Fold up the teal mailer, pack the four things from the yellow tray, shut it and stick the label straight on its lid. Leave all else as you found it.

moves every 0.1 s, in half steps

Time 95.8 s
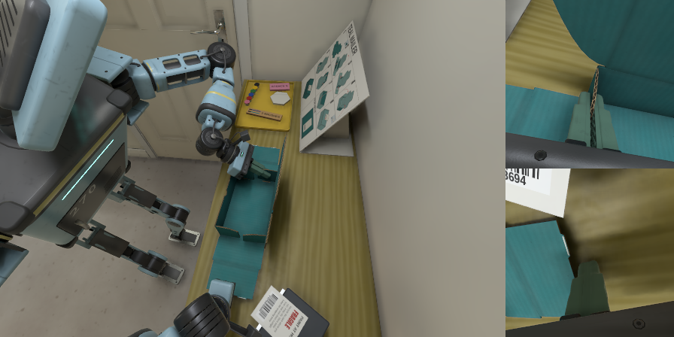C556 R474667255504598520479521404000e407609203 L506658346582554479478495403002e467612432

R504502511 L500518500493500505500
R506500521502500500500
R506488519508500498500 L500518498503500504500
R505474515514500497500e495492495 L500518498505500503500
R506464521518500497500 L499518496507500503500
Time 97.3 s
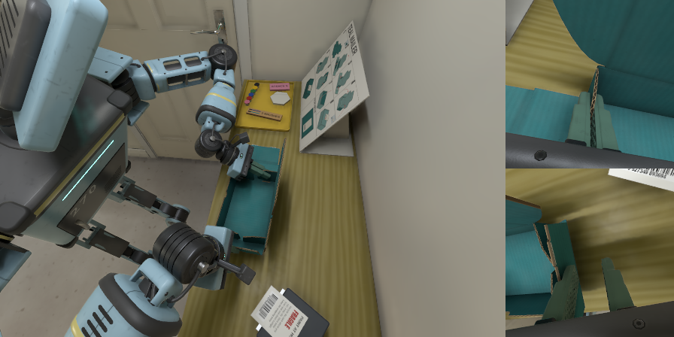C556 R480644276523596514482518403028e417596211 L506658346582554482479500402002e468612430

R521488537493500473529
R525496542493500473500
R527504544493500473524
R526512540493500475500e518502521
R524514538495498476509e519500525
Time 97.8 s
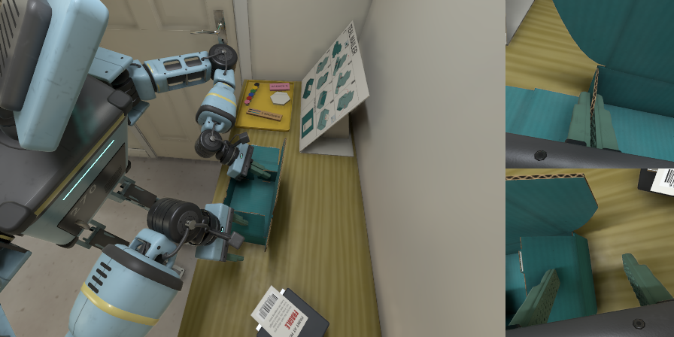C556 R486643287548588507486515402079e422595216 L506658346582554482479500402002e468612430

R521522533496500478500
R518534529496500480500
R514542522496500480500
R511540516497500482479
R507532515496502491500
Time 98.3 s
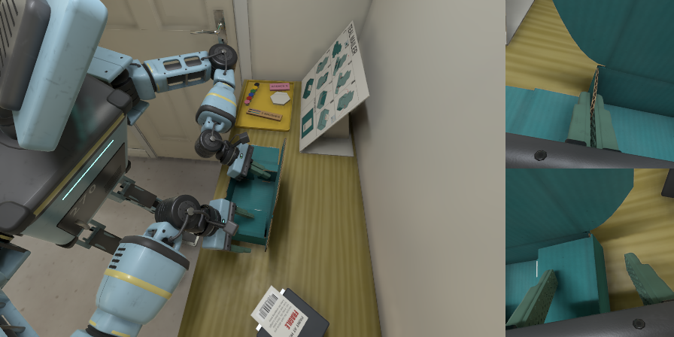C556 R489651294563578504489514402070e425601221 L506658346582554483479500402002e468612430

R503524514496502499466
R502518508494504501500
R498520502491508504487
R498526500489510504500
R498532498489508504495 L500518500500502502500
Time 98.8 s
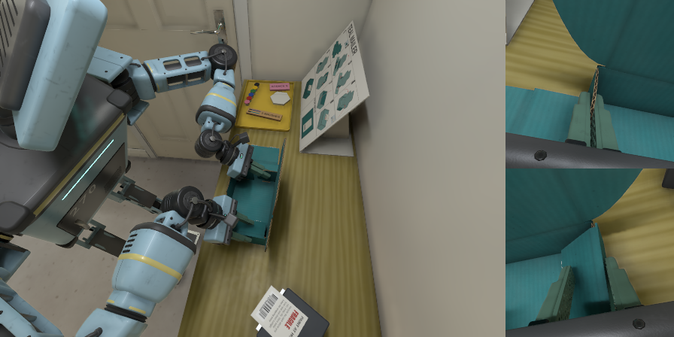C556 R489656296562578494483506402033e429603227 L506658346582554482479500402002e468612430

R497530496489508504500e513502524
R498526498489508504490
R499518496493506504491
R500516500500500502490
R499512496502500502490
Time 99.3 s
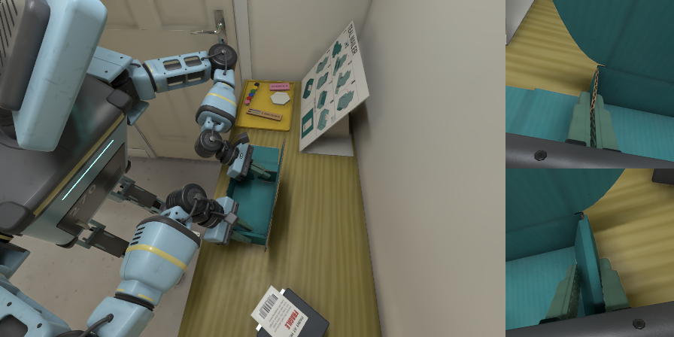C556 R489660294561578487478500402022e431603231 L506658346582554482479500402002e468612430

R498510492500500502490
R498508492498500502490
R498506492499500504490
R498504492497500505490
R499502494
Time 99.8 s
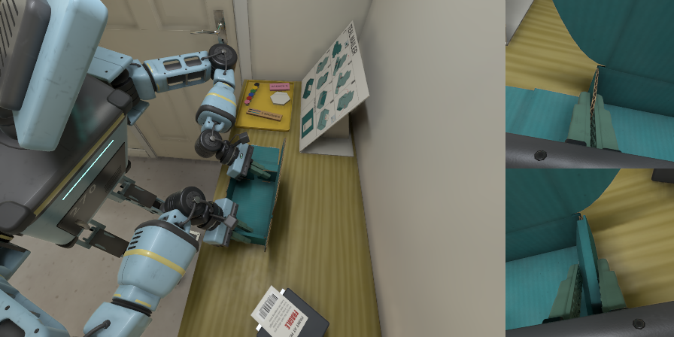C556 R488660294561578489479502402019e430604229 L506658346582554482479500402002e468612430

R499500494
hold
R499508494
R499516494
R499522494
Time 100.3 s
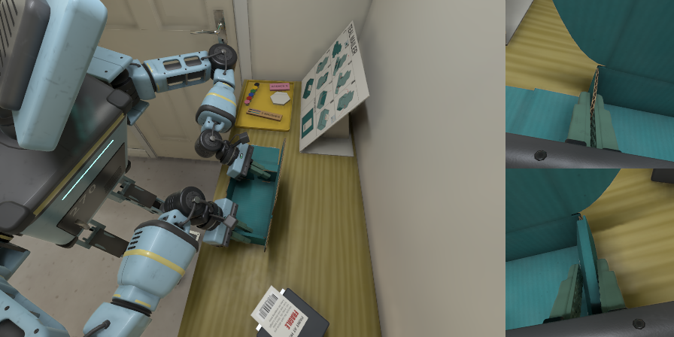C556 R488660294561578488479502402018e430604229 L506658346582554482479500402002e468612430

R499530494
R499532494
hold
hold
R500512498
R500496500e506484509
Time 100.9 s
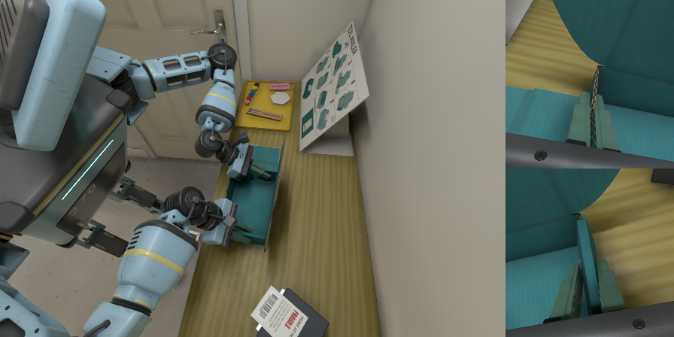C556 R488660294562578488479502402018e430604229 L506658346582554482479500402002e468612430

R500492500
hold
R502498500
hold
hold
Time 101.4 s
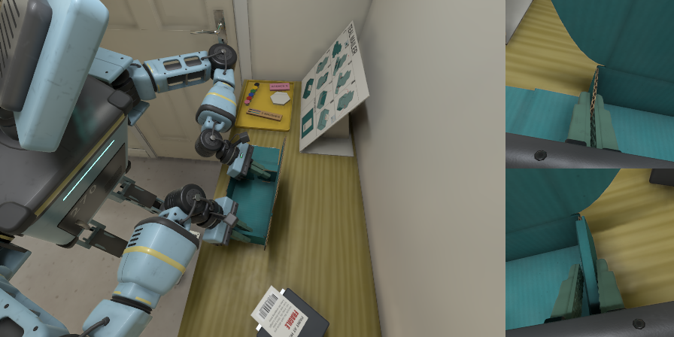C556 R488659294560579487478500402017e431602230 L506658346582554481478499402002e468612430

R502504500
R502520498
R501536496
R501532496
hold
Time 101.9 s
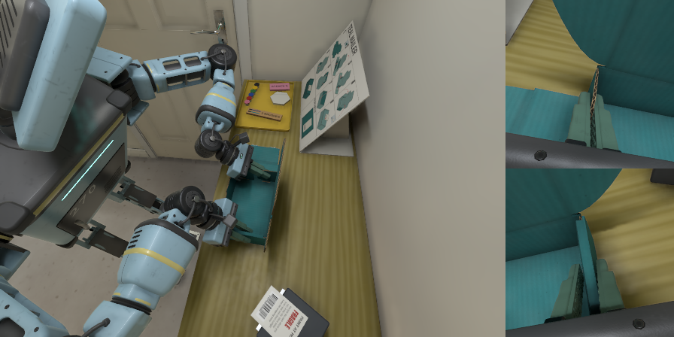C556 R488660294562578487479501402017e430604230 L506658346582554482479500402002e468612430

hold
R502508498
R502486500
R502482502
R502488502500500500492
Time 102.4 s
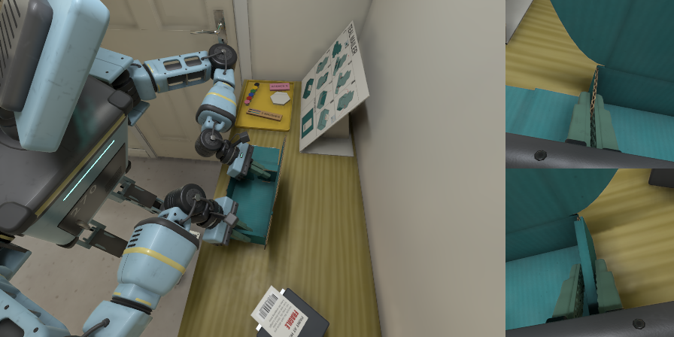C556 R488658294560579487478500402014e431603230 L506658346582554481479498402002e467612431

R500496502500500500493
R500498502500500500493
R502500502500500500494
R502504502500500500494
R502524500500500498494e501506504
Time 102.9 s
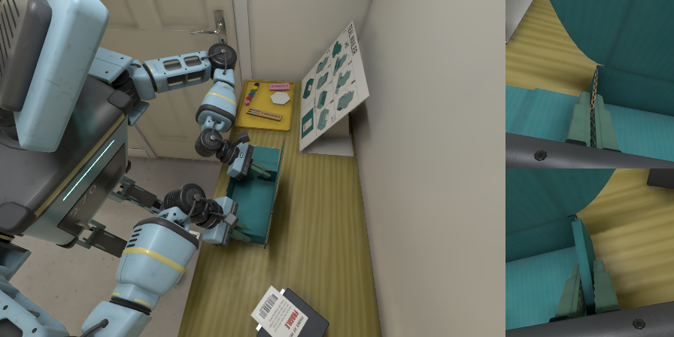C556 R488658293559579486478500402010e430603230 L506658346582554482479499402002e468612430

R502542500500500498495e501516504
R500534502500500500495
R500532502500500502495
hold
hold
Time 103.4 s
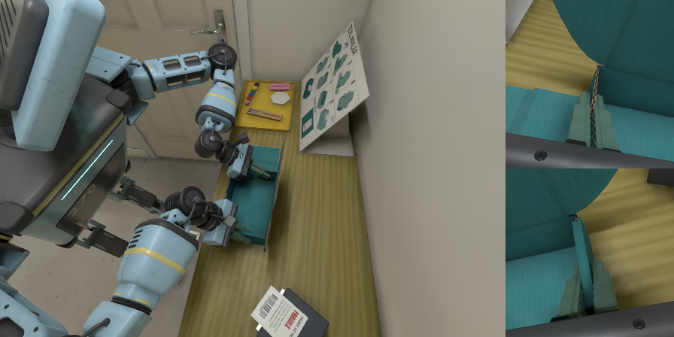C556 R488660293561578486478500402009e430603230 L506658346582554482479500402002e468612430

R500518502501500504504 L500508500501502504522
R500510502 L498498500
R500508502 L493480504500500500500
R500506502502500502500 L483460505500500500500e499478506
L474450513502502508500e493464518
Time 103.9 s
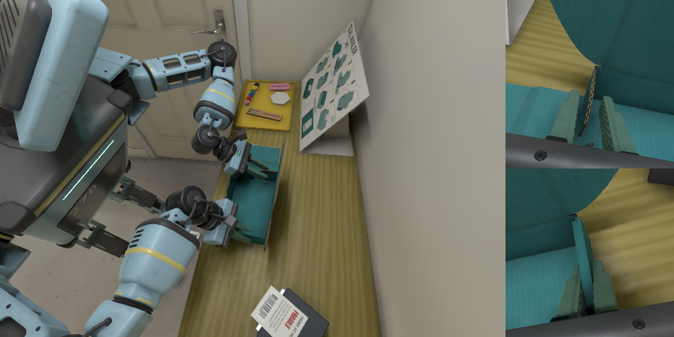C556 R488660293560579486478500402009e430603230 L503654346581556482478500402024e468610431

L472450524501502516500e483458530
L485466540501502526500
L500482551502502532476
L507494556503504534500
L509502557503504534500
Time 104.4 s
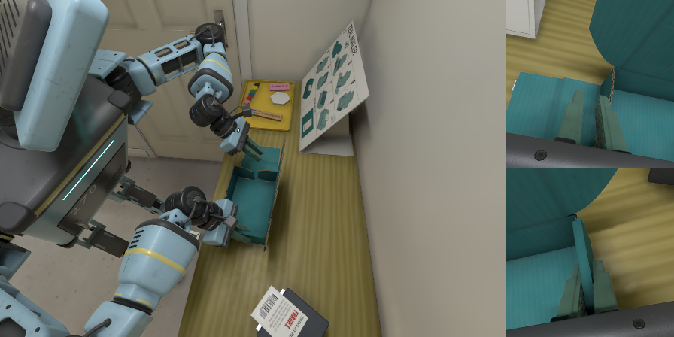C556 R488660293560579486478500402009e430603230 L500646357564574480476495403007e458601444

L512502559501502535500
L514502558501502536500
L511502557503504536500
L509504557503504534500
L509510555501504535500
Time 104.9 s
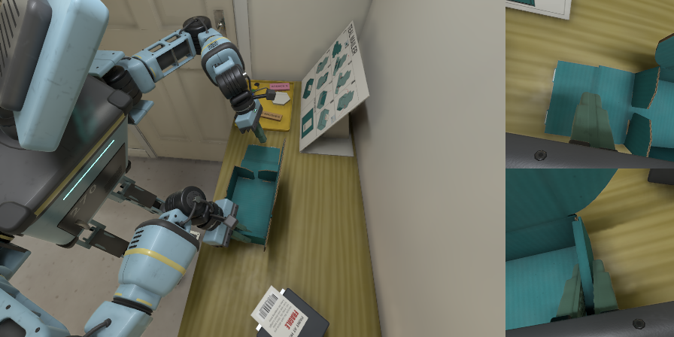C556 R488660293560579486478500402009e430603230 L502646373536591480476488404000e449599453

L509520553501504535500
L505536544503504536500
L501548535503504536500
R500506500504500501500 L498558523502502532500e518504486
R500506498508500500500 L497562515502502528500
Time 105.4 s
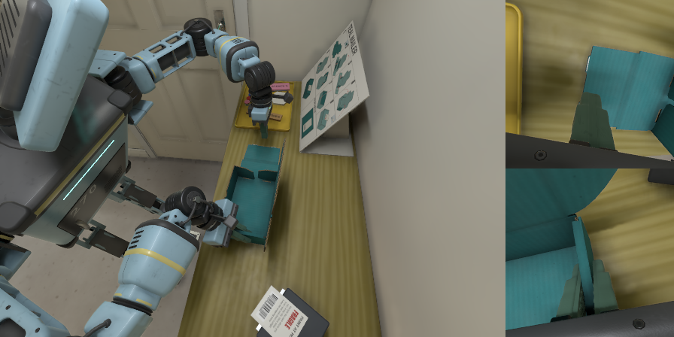C556 R488660293561579487478501402009e430604229 L503657384503598479478481404000e450600452

R500506498512500500500 L498556509502502518500
R500506498512500500500 L499550506
L499530494
L496508480498500498500
R500506500500500502500 L496488478492500502500
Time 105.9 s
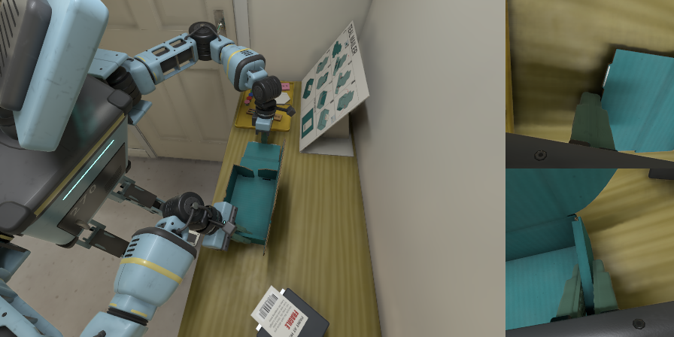C556 R488660292562578491478507403009e428605226 L502667384495598480479479405000e452603450

R501506504498498502500 L496472478484500503500
R502506508496498503500 L495462476480500504500
R500506508495498503510 L494458471482500503500
R500506508496498503500 L493454465490500502500
R501506506498498500500 L492448459
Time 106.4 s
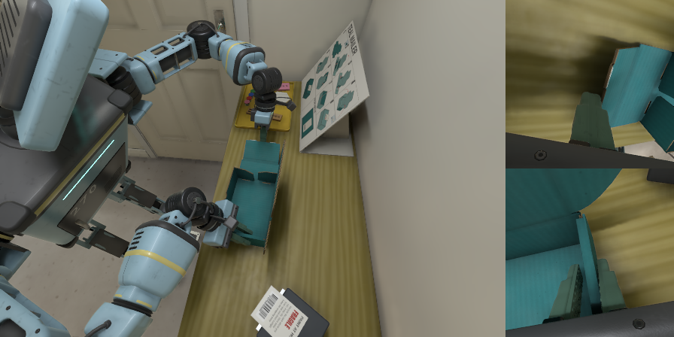C556 R488661293560579486478500403020e430604229 L501657378493594467480467408000e452601451

R501502504 L488442451508502498500e526476477
L488444447517502495515e536470464
R500502502502500502492 L493462456513500483500e524476475
L500482471507498472500e503488495
L502490481504498469500
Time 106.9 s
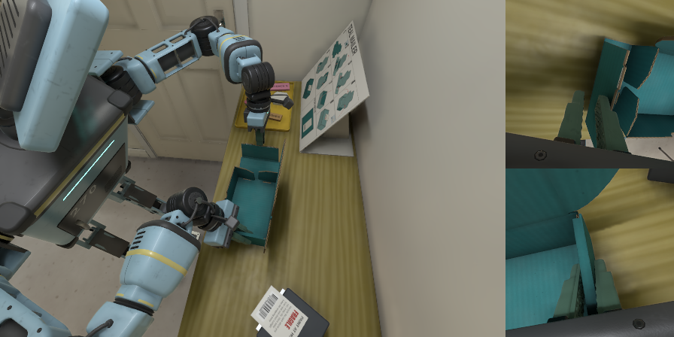C556 R488661293559579486478500402012e430604230 L499646367504597476477478405015e457596445

L502488481502498469521
L502486469498500472500
L502486459495500473528
L501490455495500473500
L501496453495500474524
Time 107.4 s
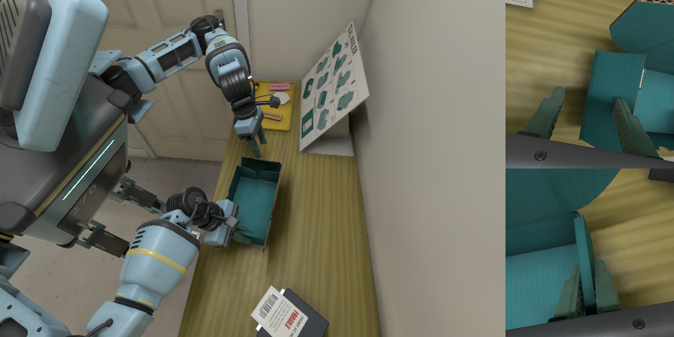C556 R488661293560579486478500402012e430604230 L500642358531592476472484405056e458595444

L501502455493500477500
L502508457494500479510
L503522463494500481500
L502536467494500481500e515514481
L502542477497500482500
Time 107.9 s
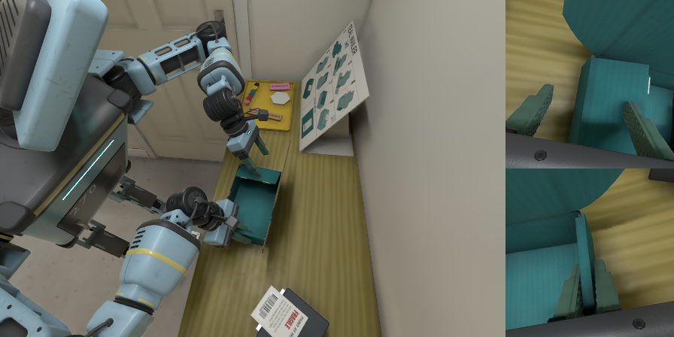C556 R488661293560579486478500402013e430604230 L501646347549582471469485406080e463598439

L501540484497500484479
L497532486498498490500
L496522489503498495466
L496518491508496498500
L498520498510492498487
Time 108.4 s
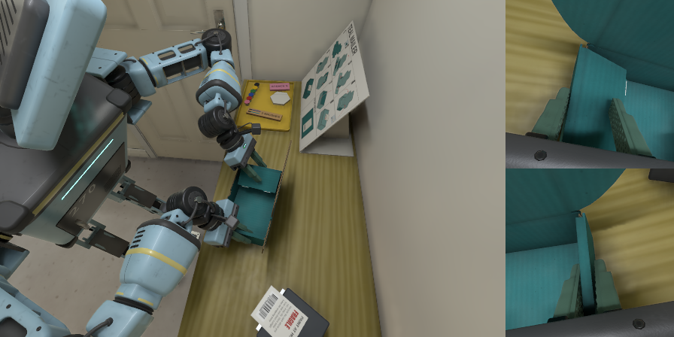C556 R488661293560579486478500403013e430604230 L500653343557578473470489405045e466602434

L496526501512490498500
L496532501512492500495
L498532500510492500500
L496530499510492500490e517504472
L496520503
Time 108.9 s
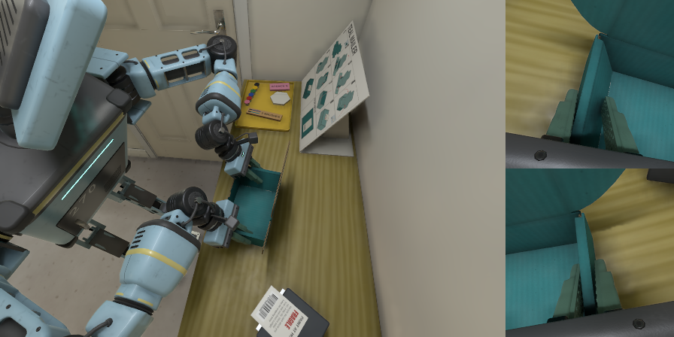C556 R488661292559579485477499403013e430604230 L499659344561578486478499402027e470604427

L498514502502500502490
L501510506500500502490
L502510508502498502490
L504508507502498502490
L504506507504498501490
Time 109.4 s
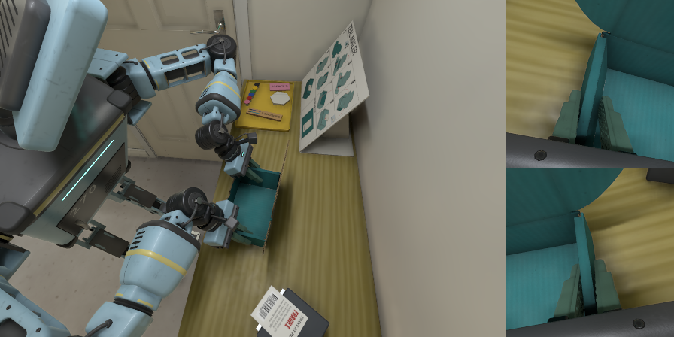C556 R488661293560579486477500403013e430604230 L499660345561578484477498403021e469604429

L504504507
L503502505
hold
L501500504
L501506504504498501500
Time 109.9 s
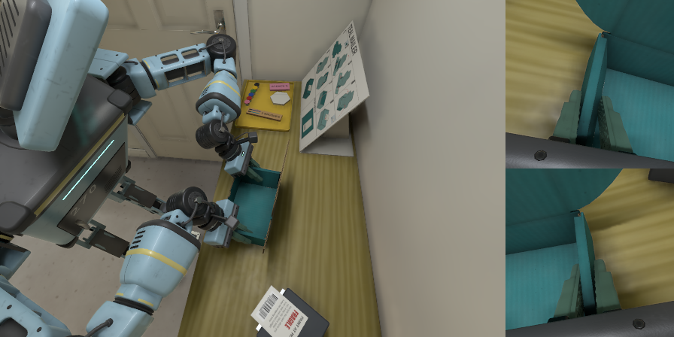C556 R488661293560579486478500402012e430604230 L499660345561578485478498403021e469604429

L501516504
L501524504
L500534502
L500536502
hold
